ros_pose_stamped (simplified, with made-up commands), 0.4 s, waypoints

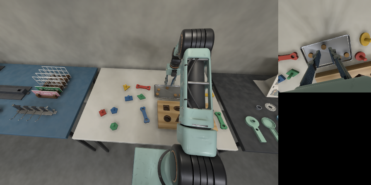R 630 -58 69, -1 -1 -100, 0 -100 1, 36. Base. Camera -4 141 750, 61 4 -79, 7 -100 0
pose: {position: {x: 0.6297, y: -0.0580, z: 0.0695}, orientation: {x: 1.000, y: 0.002, z: -0.005, w: 0.004}}
gripper: {position: 0.0356}
base: {forward: 0.0000, left: 0.0000, turn_left: 0.000}

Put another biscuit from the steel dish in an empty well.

pose: {position: {x: 0.6375, y: -0.0545, z: 0.0595}, orientation: {x: 1.000, y: 0.002, z: 0.000, w: 0.003}}
